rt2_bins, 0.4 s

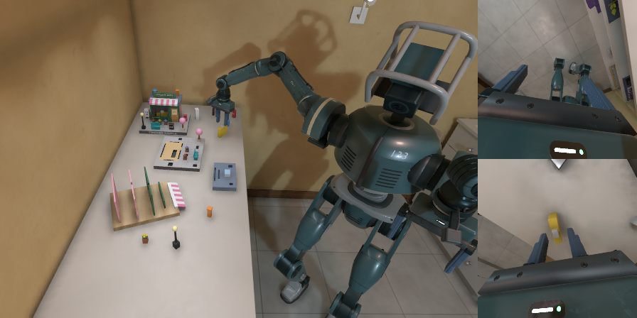R 7 -758 863, 1 0 -100, 16 -99 0, 38. L 360 211 1110, 0 0 -100, 0 -100 0, 110. Base. Camera 943 166 1624, -61 -51 -60, -68 73 7

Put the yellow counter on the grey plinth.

0 128 131 111 129 129 128 167 128 128 128 128 128 128 0 128 128 128
